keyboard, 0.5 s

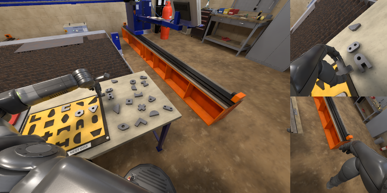R 487 328 87, 0 100 0, 34 0 94, 96, tips 15 -12 123, 21 106 124, 4 106 125, -13 107 122, -28 104 102. L -318 463 473, 0 100 0, 39 1 -92, 47, tips 15 -15 124, 24 -77 125, 7 -77 125, -10 -42 56, -22 -42 51. Base. Head 20 45. Camera 1390, -1 73 68, 100 1 0

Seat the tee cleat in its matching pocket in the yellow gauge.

R> s1 L> a61 s88 e20 x15
